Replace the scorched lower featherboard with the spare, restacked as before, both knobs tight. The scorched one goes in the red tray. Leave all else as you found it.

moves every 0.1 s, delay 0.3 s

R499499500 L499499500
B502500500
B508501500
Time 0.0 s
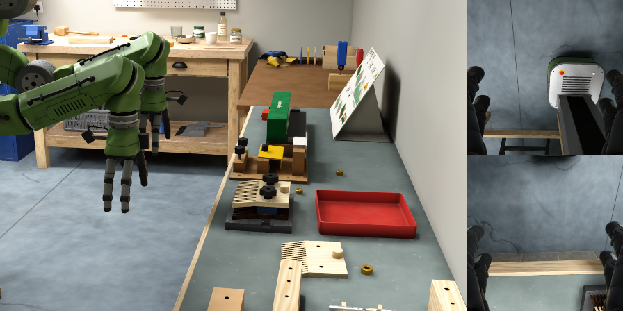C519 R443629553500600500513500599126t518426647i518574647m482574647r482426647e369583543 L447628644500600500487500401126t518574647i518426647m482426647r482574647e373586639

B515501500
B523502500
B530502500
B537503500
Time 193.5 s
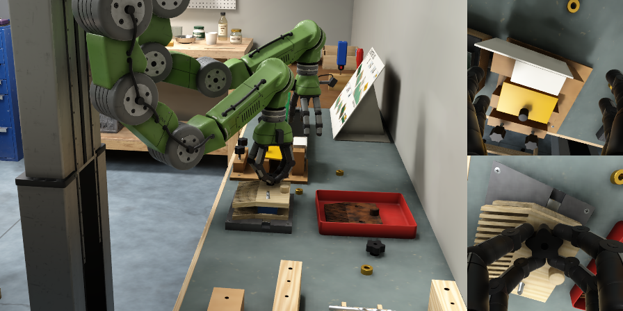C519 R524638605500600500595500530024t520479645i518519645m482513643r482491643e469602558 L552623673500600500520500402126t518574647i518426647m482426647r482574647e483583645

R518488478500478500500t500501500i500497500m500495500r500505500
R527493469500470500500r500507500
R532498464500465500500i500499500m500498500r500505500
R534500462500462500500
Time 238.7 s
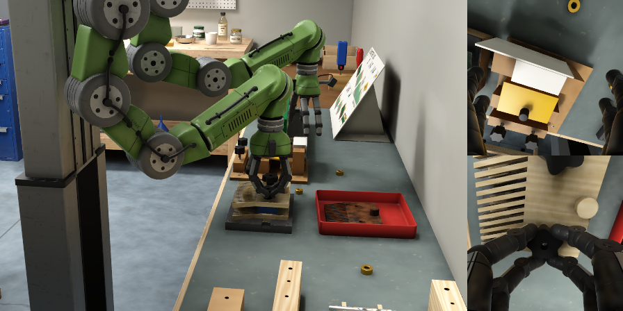C519 R521638582500600500600500505011t519486646i518513645m482508644r482492644e459602545 L552623674500600500520500402126t518574647i518426647m482426647r482574647e483583645

R499498502500502500500t500499500i500500501m500500499r500499500
R498498502i500501500m500501500
Rt500498500i500502500m500502500r500498500
Rt500498500i500503500m500503500r500497500e501494501
R498498502499501500500t500496500i500504500m500504500r500495500
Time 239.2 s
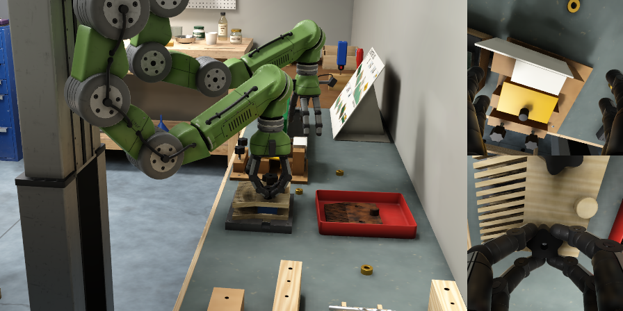C519 R521638582500600500600500505013t520485646i518513645m482509644r482492644e459602545 L552623673500600500520500402126t518574647i518426647m482426647r482574647e483583645

Rt499489501i500512501m500515502r500483502e500493501 Le501501500
R499497502500500500500t499483500i500521501m500525502r500472502
R498493503t499487501i500523501m500529502r500466502
R497488503t499494500i500511500m500515501r500470500
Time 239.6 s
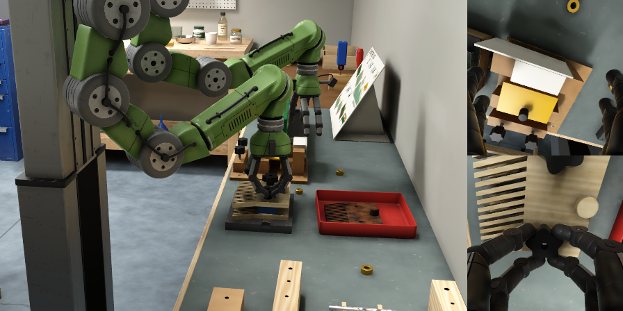C519 R521638582500600499600500505019t520481646i518516645m482510644r482492644e459602545 L552623673500600500520500402126t518574647i518426647m482426647r482574647e483583645

R498483500i500501500m500503500r500493500
R499479499r500505501
R496476499m500497500r500509501
R492472500
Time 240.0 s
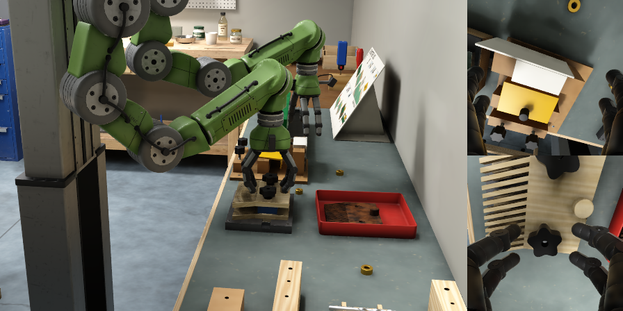C519 R521634583500600500600500505053t518467647i518537646m482537646r482459646e459599545 L551623674500600500520500402126t518574647i518426647m482426647r482574647e483583645

R490472500
R490474501
R491480501
R493485500
